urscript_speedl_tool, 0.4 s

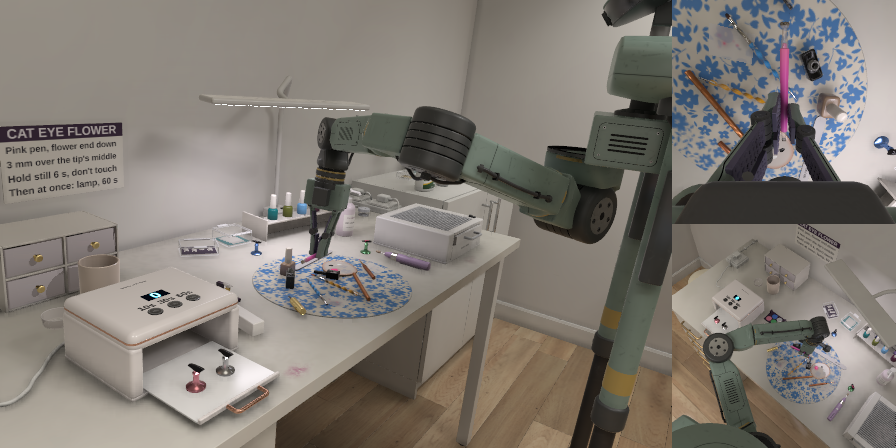R -6 378 1097, -8 99 -10, -94 -5 34, 8. Base. Camera 458, 2 28 96, 100 -9 0

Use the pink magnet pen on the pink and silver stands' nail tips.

speedl(in_tool([0.162, -0.056, -0.025, -0.01, 0.65, 1.33]), a=5)
rq_move(243)
set_base([0.000, 0.000, 0.000])
